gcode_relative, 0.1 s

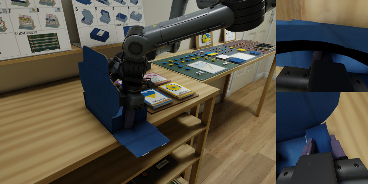R 567 -187 80, 71 -10 -70, -13 -99 1, 45. L 573 9 17, 13 -1 -99, -12 -99 0, 7. Base. Camera 913 477 423, -57 -69 -44, -78 62 3

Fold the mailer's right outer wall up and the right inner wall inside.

T1 G91 G1 X0.6 Y-0.8 Z17.9 A0.2 B-1.1 C0.1 S51.2
T2 G91 G1 X0.8 Y0.1 Z2.1 A0.0 B-0.2 C0.2 S0.0
